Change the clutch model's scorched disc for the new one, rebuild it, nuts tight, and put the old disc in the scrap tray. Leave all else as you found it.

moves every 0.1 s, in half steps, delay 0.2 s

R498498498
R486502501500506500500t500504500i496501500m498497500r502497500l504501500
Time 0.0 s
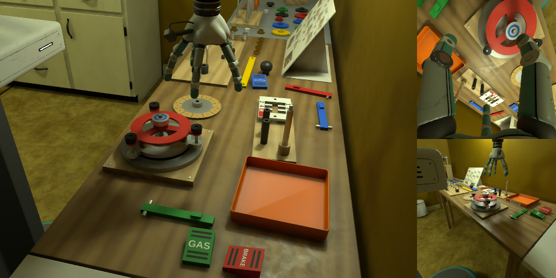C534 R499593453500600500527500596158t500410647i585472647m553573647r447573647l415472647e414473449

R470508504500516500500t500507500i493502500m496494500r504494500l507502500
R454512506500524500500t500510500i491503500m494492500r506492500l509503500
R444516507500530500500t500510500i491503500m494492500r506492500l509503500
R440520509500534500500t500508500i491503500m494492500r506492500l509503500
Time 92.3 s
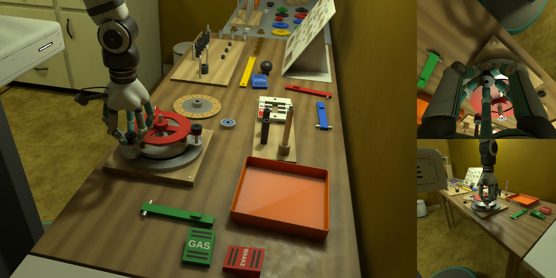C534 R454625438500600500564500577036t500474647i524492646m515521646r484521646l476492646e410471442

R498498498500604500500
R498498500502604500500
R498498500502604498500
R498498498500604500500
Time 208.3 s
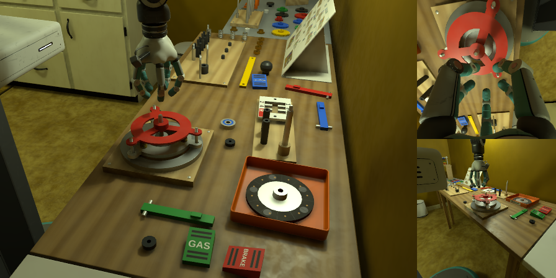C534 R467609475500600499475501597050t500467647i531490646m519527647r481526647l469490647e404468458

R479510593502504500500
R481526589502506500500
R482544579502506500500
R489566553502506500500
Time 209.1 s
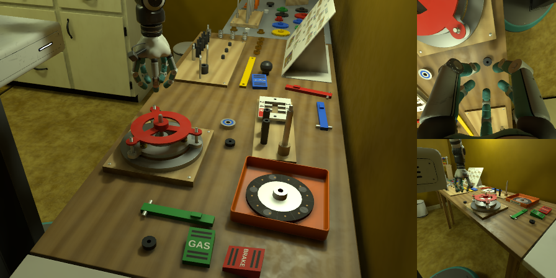C534 R462627505500600500483500599050t500467647i531490646m519527647r481526647l469490647e415480477

R498544498
R496522498
hold
hold
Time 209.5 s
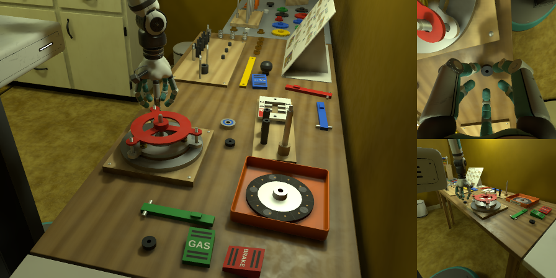C534 R462641505500600500483500599050t500467647i531490646m519527647r481526647l469490647e421487480

hold
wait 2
R498514500t500504500i497501500m498497500r502497500l503501500
R498530500t500506500i496502500m497496500r503496500l505502500
R498536500m497496500r503496500
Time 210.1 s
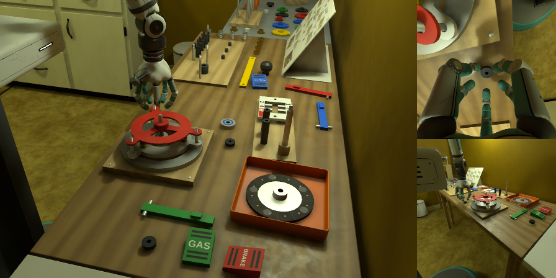C534 R461642505500600500483500599048t500468647i531490646m519526647r481526647l469490647e422488481

R498530498500500500500t500502499m499498499r502498499l502501499
R498516498t500506498i492502498m495493497r505493497l508502497
Rt500501500i498500500m500499500r501499500l501500500
Rt500499501
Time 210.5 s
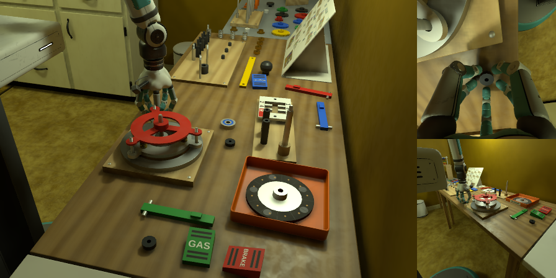C534 R462648505500600500483500599036t500474646i526492646m515521646r485521646l475492646e425493483

hold
Rt500501501i500500501m500500501r500500501l500500501
Rt500505499i496501500m498497500r503496500l504501500
Rt500506500i496502500m497496500
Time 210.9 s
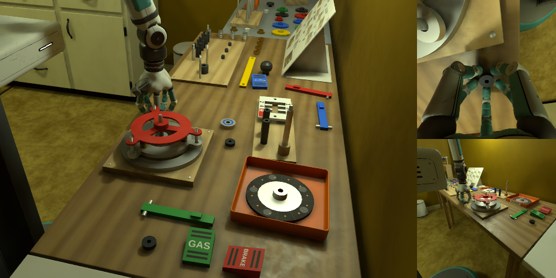C534 R462648505500600500483500599037t500474647i525492646m516522646r485521647l475492647e425493483

Rt500506500i495502500m497496500r503495500l505502500
Rt500504500i496502500m497496500r503496500l504502500
Rt500501500i498501500m498498500r501499500l502501500
Rt500505497i494502497m496495497r504494496l505501497
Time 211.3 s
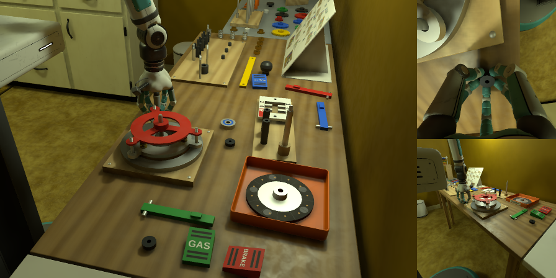C534 R462648505500600500483500599027t500479647i521493647m513518647r487517647l480494647e425493483

Rt500509495i489504494m493491494r508490493l510503494
R498496498t500512494i486505492m491488492r510487491l513504493
R498480498
R498460498l511503495
